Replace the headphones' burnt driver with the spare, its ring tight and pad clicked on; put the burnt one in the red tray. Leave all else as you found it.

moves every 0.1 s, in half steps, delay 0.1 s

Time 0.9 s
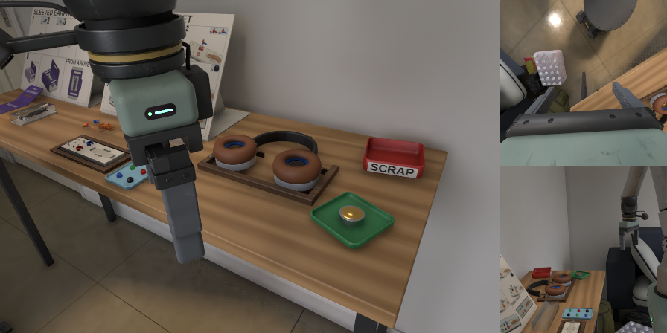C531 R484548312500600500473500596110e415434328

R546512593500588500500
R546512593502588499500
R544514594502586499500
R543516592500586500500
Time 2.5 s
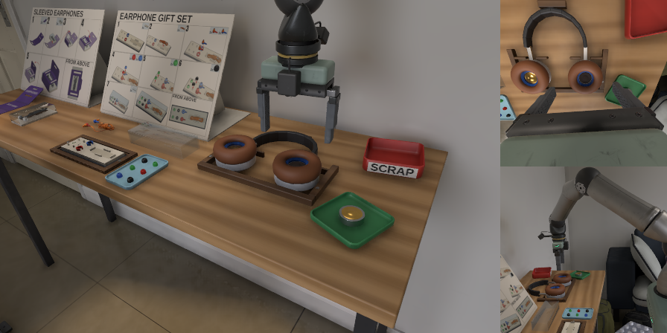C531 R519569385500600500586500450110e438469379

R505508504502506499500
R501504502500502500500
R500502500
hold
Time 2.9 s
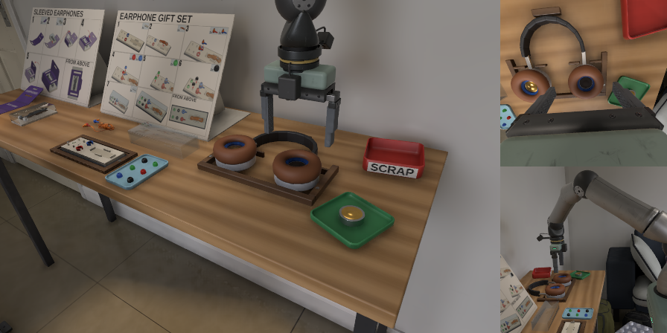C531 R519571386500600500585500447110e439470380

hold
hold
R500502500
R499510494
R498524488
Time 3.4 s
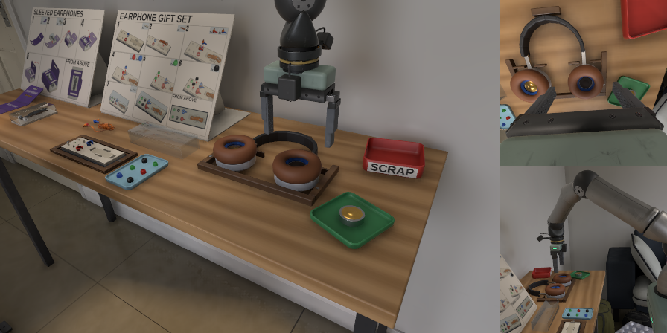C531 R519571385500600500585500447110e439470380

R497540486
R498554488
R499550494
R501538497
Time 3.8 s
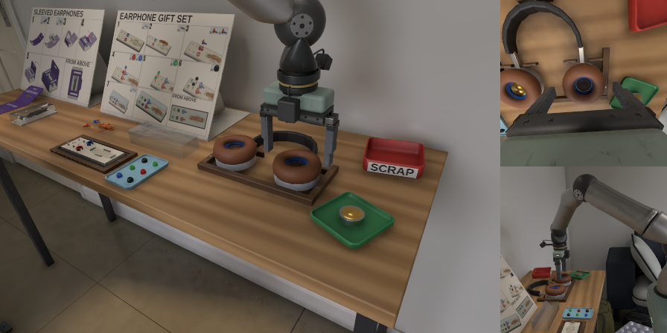C531 R519581383500600500585500447110e441474380

R500524500
R500514500
R500506500
R500504500
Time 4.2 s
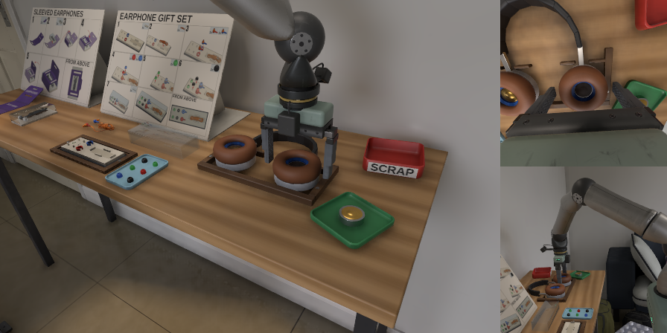C531 R519585383500600500585500447110e443477380

R500502500500500500460
R500500500500500500460
R500500500500500500460
R500500500500500500490
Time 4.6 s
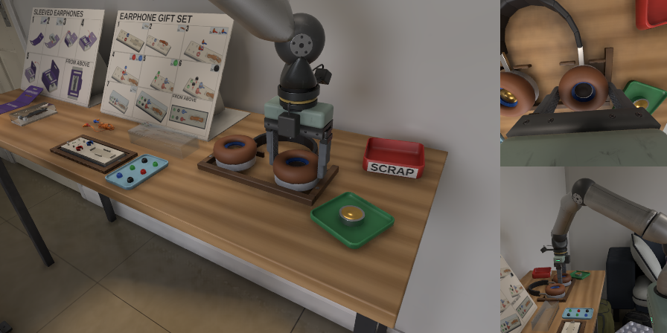C531 R519586383500600500585500447089e443477380

R500500500500500500490
R500500500500500500490
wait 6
R504498498
R507498496
R508496494500494500500
R508498494500488500500
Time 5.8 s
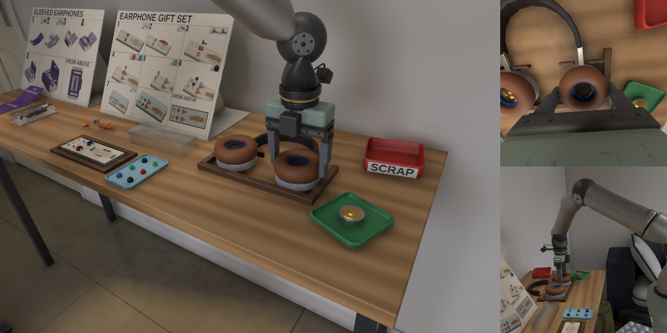C531 R519585382500600500585500448089e444477380

R508496494499486498500
R506494495499484498500
R506492495501484497500
R505494497499486498500
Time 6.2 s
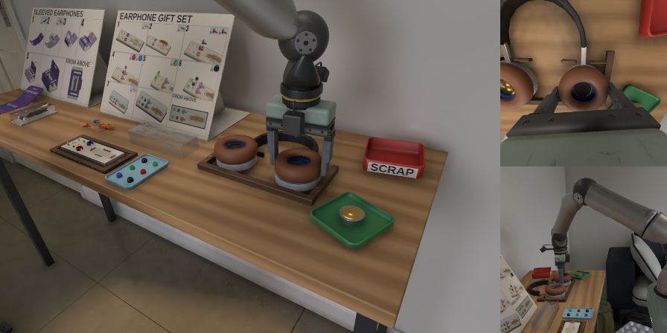C531 R520585382499600500591501458089e444477379

R498492501499490498500
R496490502500494500500
R495492503
R497496504
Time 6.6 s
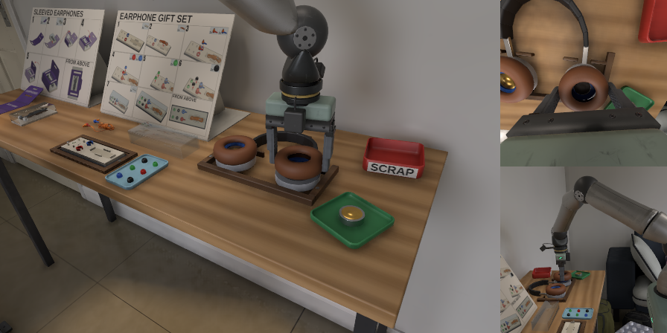C531 R519583382500600500593500464089e444475378

hold
hold
hold
R498488501
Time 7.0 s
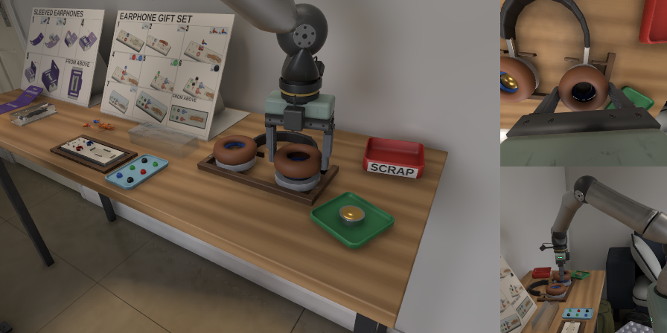C531 R519583382500600500593500464089e443475378

R496474500
R481466494
R462466488
R439476482
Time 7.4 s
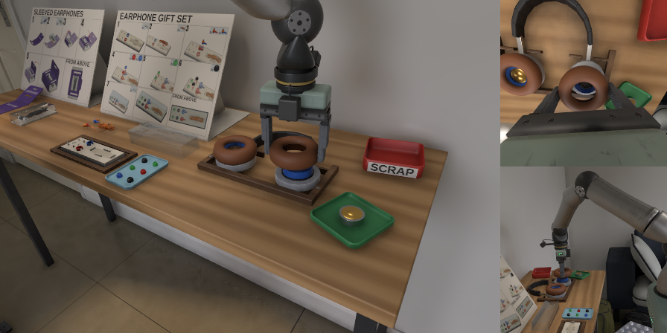C531 R516577382500600500593500464089e441471378

R421488478
R412496474
R410498475
R411500476
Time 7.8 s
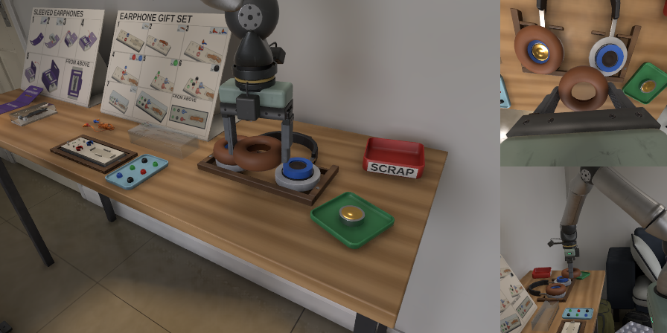C531 R496574376500600500593500464089e428456375

R413504475
R417518475
R429536481
R453550488
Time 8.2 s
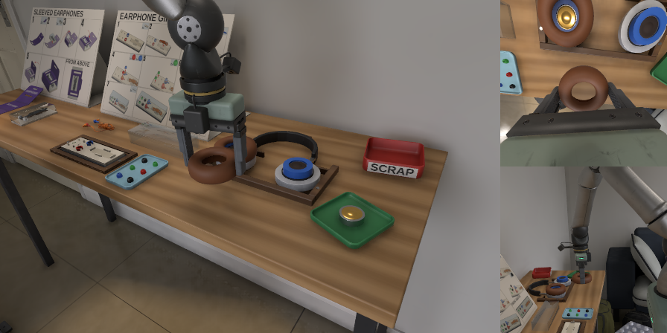C531 R478579370500600500593500464089e422449373

R478556493
R494550497
R497536499e527518495
R500522500
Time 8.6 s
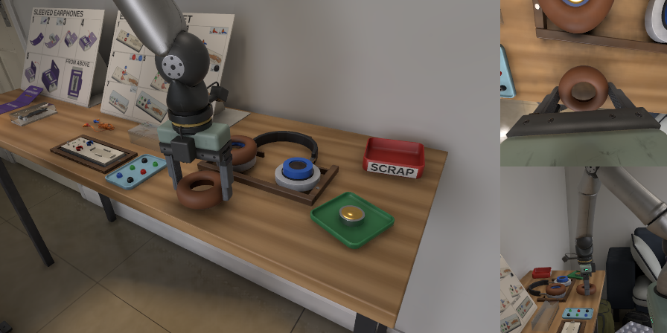C531 R475589369499600500593501464089e428454373

R500514500
R501508502
R500502500499500498521
hold
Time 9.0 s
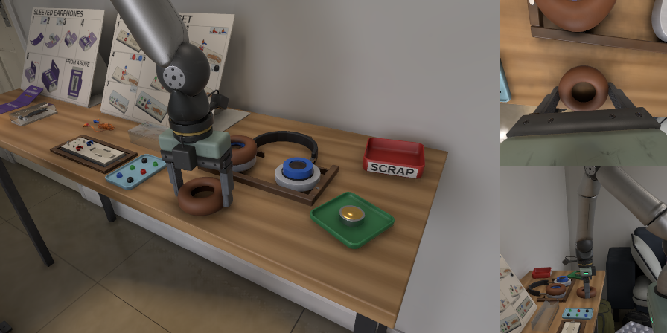C531 R475591369500600500593500464090e429455373

hold
hold
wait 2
R500484500
R503464501
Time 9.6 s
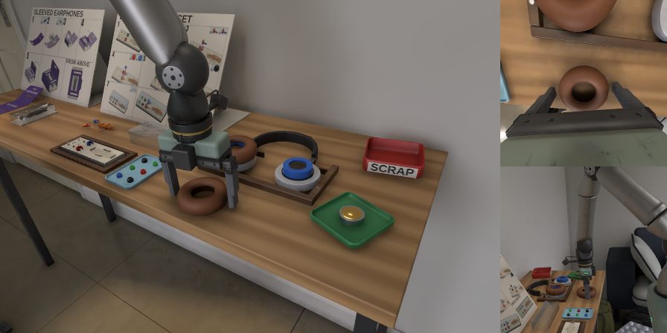C531 R475591369500600499593500464110e428454373

R505446502500508500500
R513436504501518502462
R540442511501528502500
R568458519500538500500
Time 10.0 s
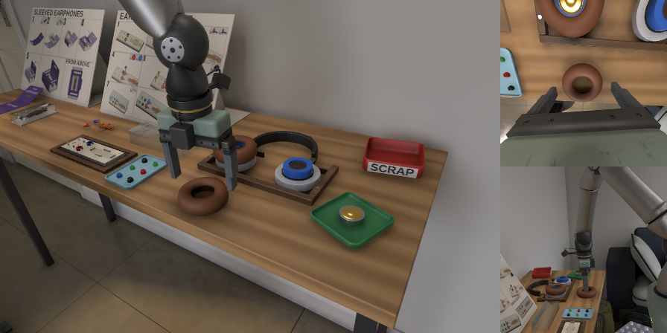C531 R478578370500600500589500455074e421449373

R582480523500546500500
R587494525500552500500
R590502525500554500500
R590502525499554498500
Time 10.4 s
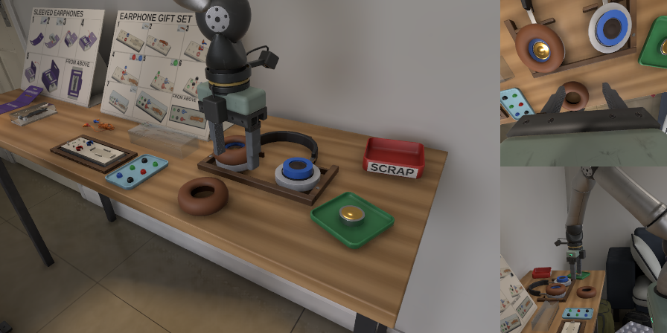C531 R496574376499600500567500426072e428460381

R586502523499548498500
R579506522500542500500
R563512517502534499500
R545516513501524497500
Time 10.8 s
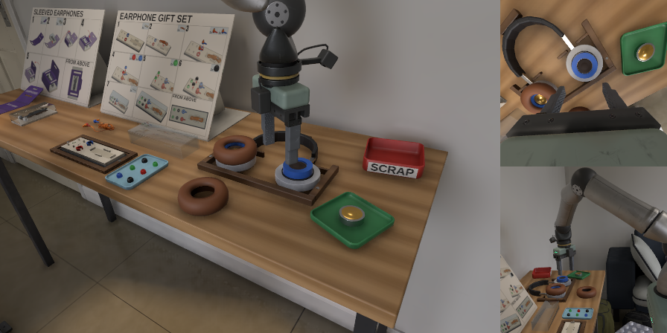C531 R512575380499600500540500408072e435470384

R524514508499514498500
R509510504500508500500
R503506501
hold
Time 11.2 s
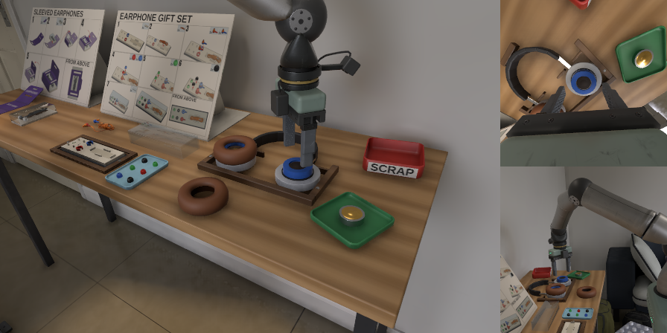C531 R519578382500600500527500404072e439477385

hold
hold
hold
R500512500
R500522500
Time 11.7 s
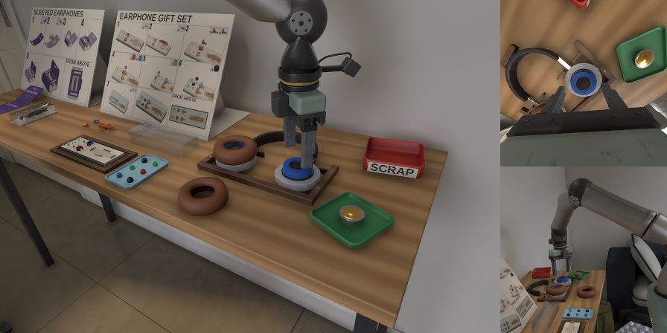C531 R519578382500600500527500404072e439478385

R500526500
R502524499
R502520499
R500514500
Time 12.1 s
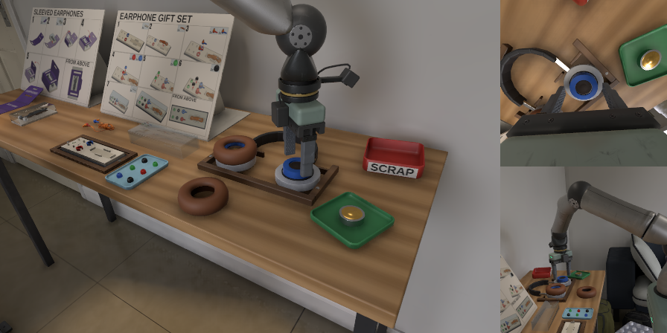C531 R519583382500600500527500404072e441480385

hold
hold
R500500500500500500460
R500500500500500500460
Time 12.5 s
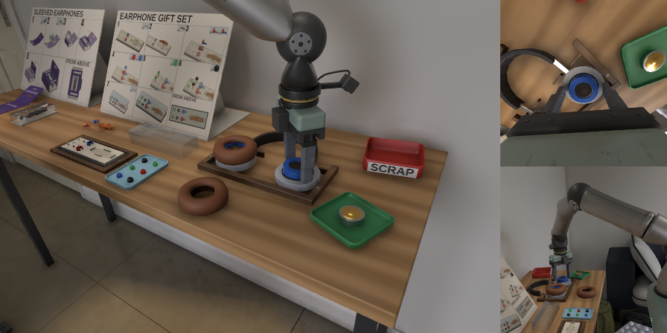C531 R519585382500600500527500404069e441481386

R500500500500500500460
R500500500500500500490
R500500500500500500490
R500500500500500500490
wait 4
R500500500500474500500
R500500500500446500500
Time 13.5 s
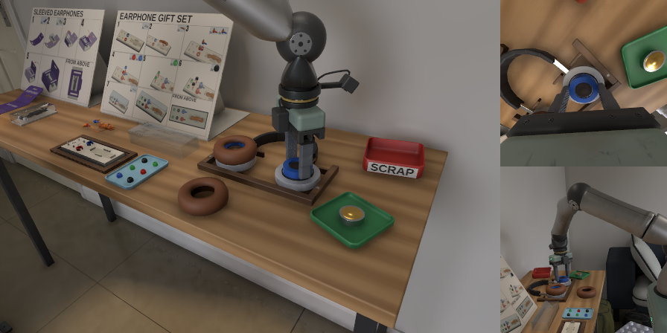C531 R519585382500600500527500404055e441481386

R499500498500422500500
R499500498500404500500
R500500500500398500500
R500500500500398500500
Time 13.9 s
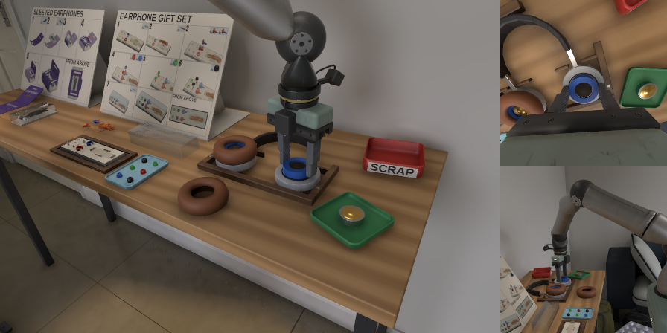C531 R519585382500600500581500441055e443477380

R500500500500398500500
R500500500500398500500
R500500500500396500500
R500500500500398500500
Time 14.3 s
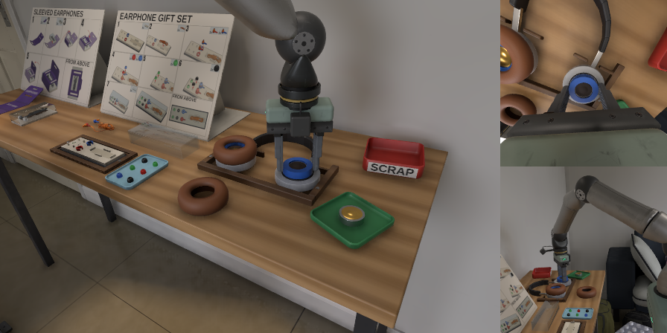C531 R519585382500600500599500516055e446474373

R500500500500398500500
R500500500500396500500
R500500500500398500500
R500500500500398500500
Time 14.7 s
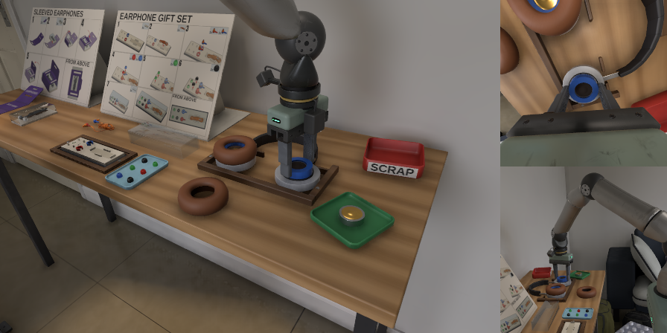C531 R519585382500600500565500576055e448472368

R500500500500396500500
R500500500500398500500
R500500500500398500500
R500500500500398500500
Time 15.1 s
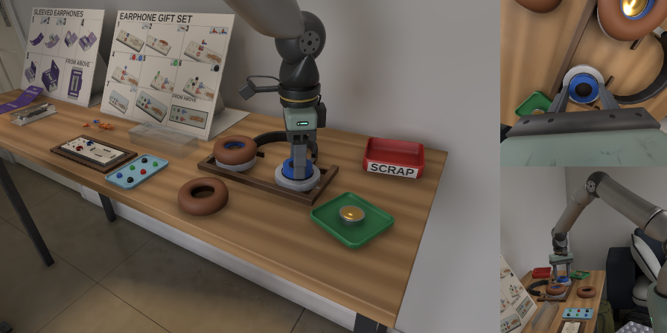C531 R519585382500600500481500598055e451471359

R500500500500398500500
R500500500500398500500
R500500500500398500500
R500500500500398500500
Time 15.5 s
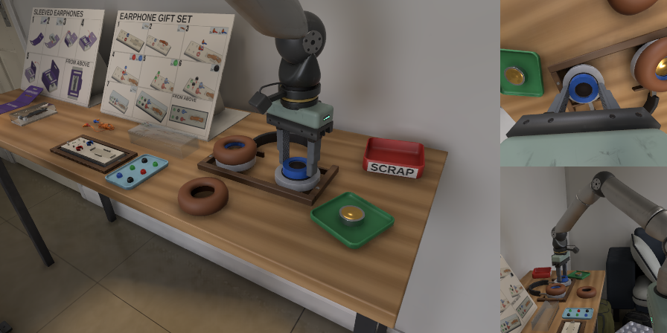C531 R519585382500600500417500555055e453471352

R500500500500398500500
R500500500500396500500
R500500500500396500500
R500500500500398500500e514512461
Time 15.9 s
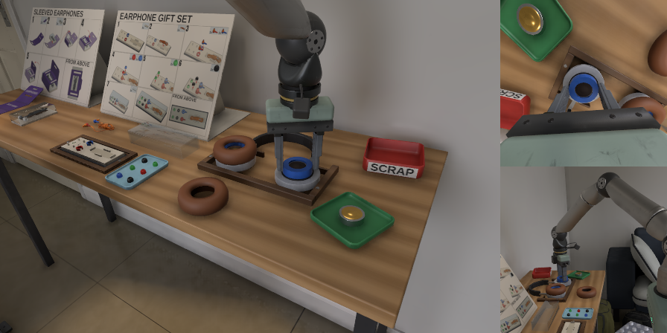C531 R519585382500600500402500479055e456473345

R500500500500398500500
R500500500500398500500
R500500500500398500500
R500500500500398500500
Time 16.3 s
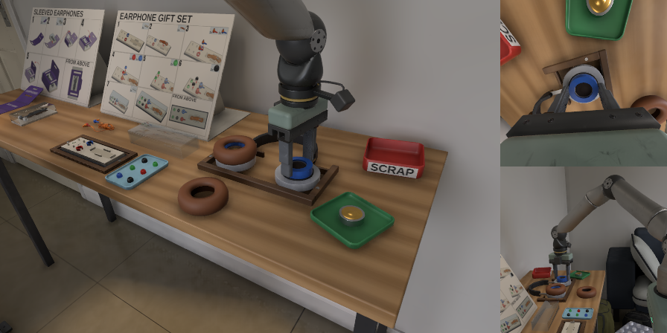C531 R519585382500600500446500416055e459476337

R500500500500396500500
R500500500500400500500
R500500500500416500500
R500500500500436500500
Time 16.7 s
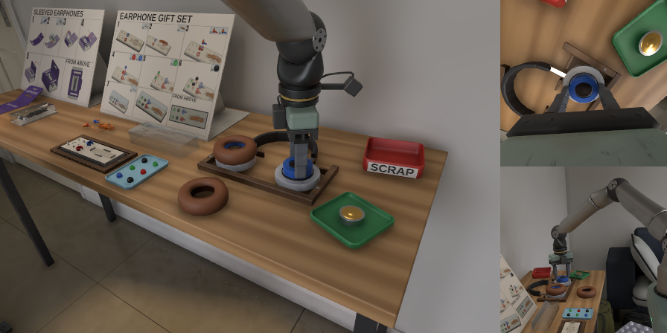C531 R519585382500600500512500401055e460478333

R500500500500464500500
hold
hold
R500500500500500500511
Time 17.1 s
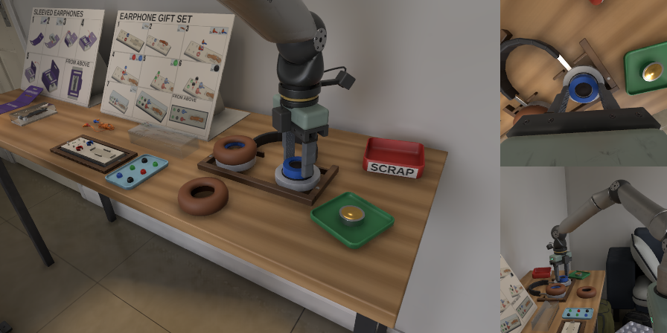C531 R519585382500600500542500409055e461480331

hold
hold
hold
R500500500500504500500
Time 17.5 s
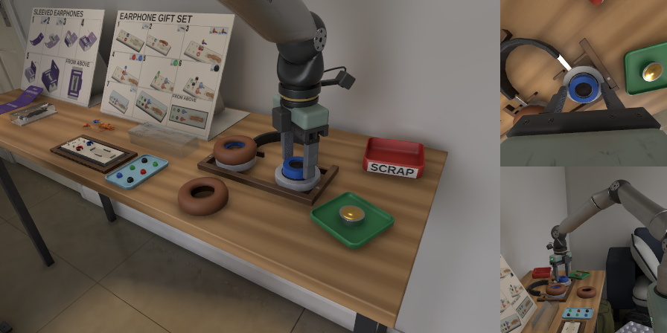C531 R519585382500600500542500409066e461480331

R500500500500526500500
R500500500500552500500
R500500500500578500500
R499500498500596500500
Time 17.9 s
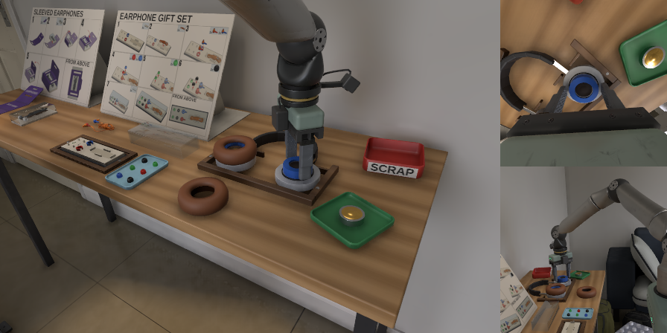C531 R519585382500600500514500401066e460479332

R500500500500600500500
R500500500500602500500
R500500500500602500500
R500500500500604500500
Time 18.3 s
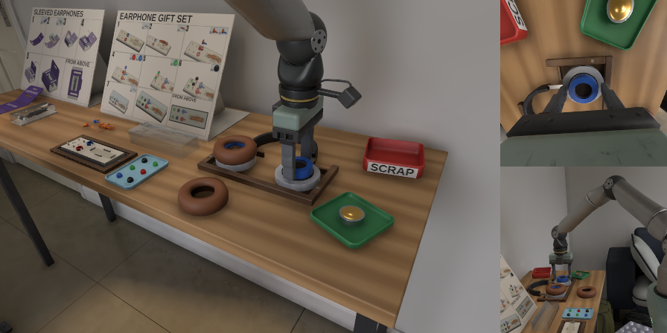C531 R519585382500600500433500426066e458474340

R500500500500602500500e491492527
R501498502500602500500
R500500500498604501500
R500500500498602501500
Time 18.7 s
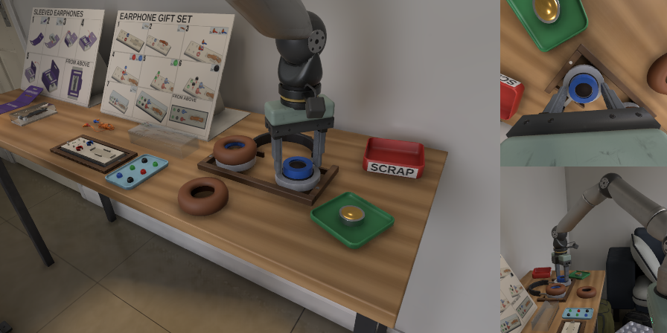C531 R519585382500600500400500497066e455473347

R500500500500602500500
R500500500500602500500
R500500500500602500500
R500500500500602500500
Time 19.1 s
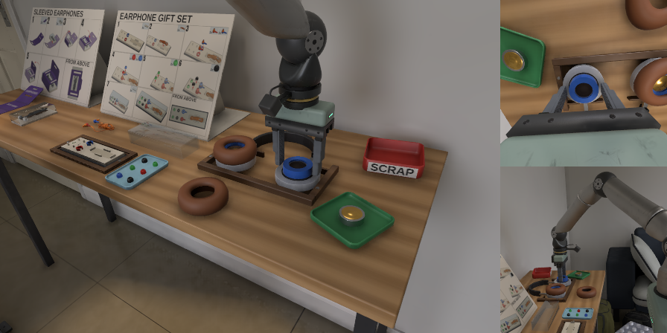C531 R519585382500600500428500569066e453471354

R500500500500602500500
R500500500500602500500
R500500500500602500500
R500500500500602500500
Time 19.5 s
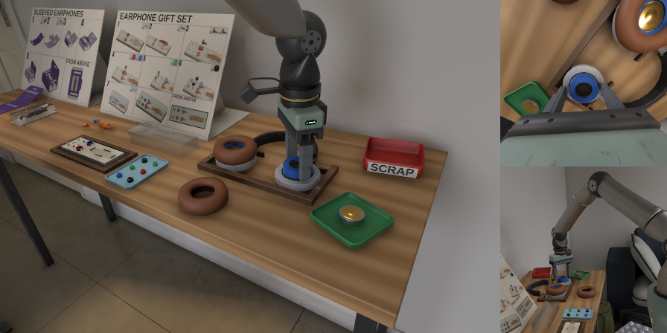C531 R519585382500600500498500600066e450471362

R500500500500602500500
R500500500500604500500
R500500500500604500500
R500500500500602500500e491506527
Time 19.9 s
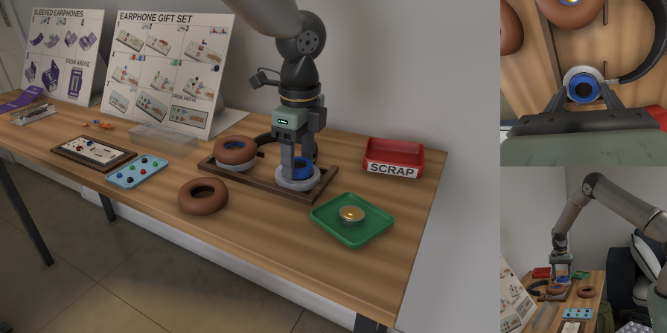C531 R519585382500600500571500571066e447473369

R500500500500602500500
R500502500500602500500
R498502501500602500500
R500500500500602500500
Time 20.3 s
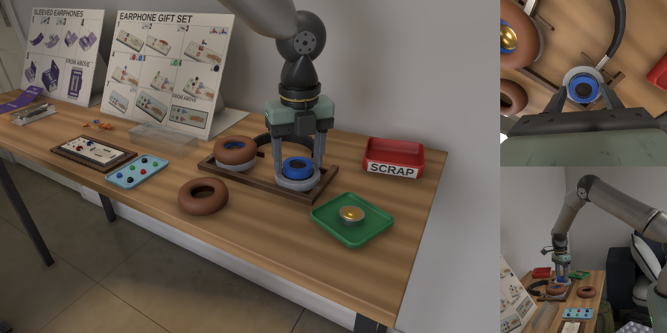C531 R519585382500600500600500509066e446474374

R500500500500602500500
R500500500500602500500
R500500500500602500500
R500500500500600500500
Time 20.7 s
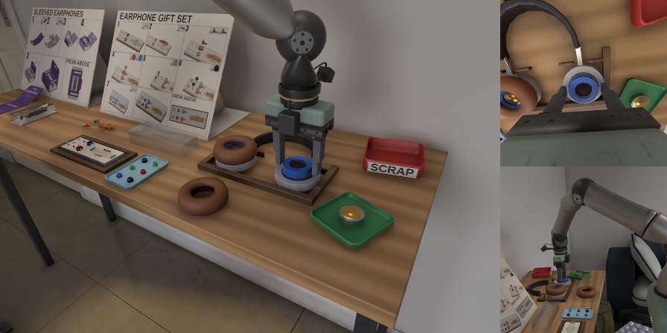C531 R519585382500600500576500435066e443477380

R500500500500584500500
R500500500500564500500
R499502498500536500500
R500500500
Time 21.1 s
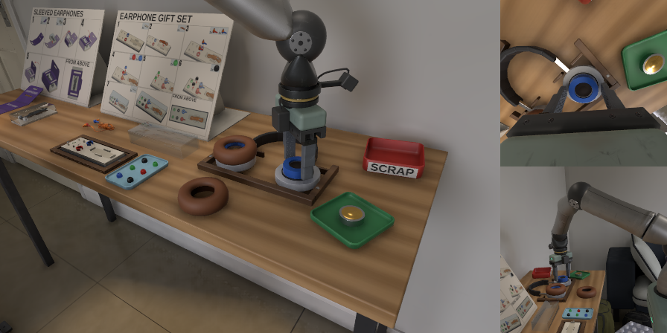C531 R519585382500600500528500404066e441480385

hold
hold
R500500500500500500460
R500500500500500500460
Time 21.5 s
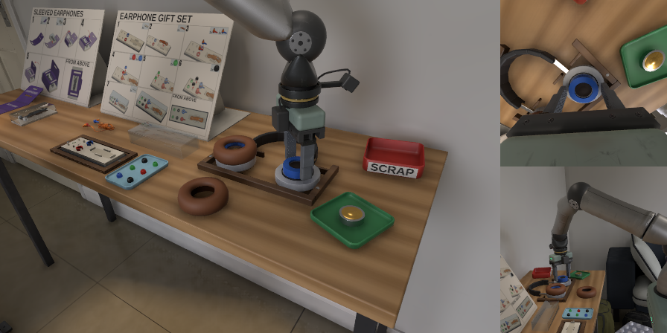C531 R519585382500600500526500404064e441480385

R500500500500500500460
R500500500500500500490
R500500500500494500490
R500500500500474500490
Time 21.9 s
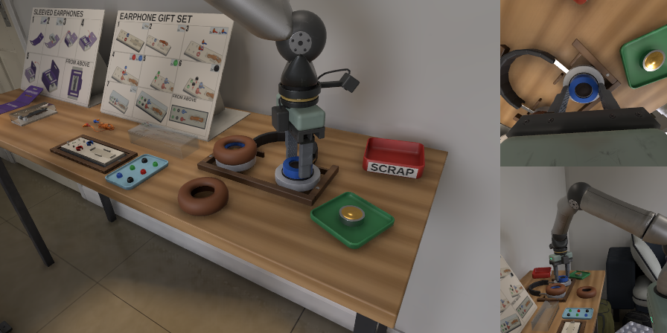C531 R519585382500600500528500404055e441480385

R500500500500448500500
R500500500500424500500
R500500500500406500500
R500500500500398500500
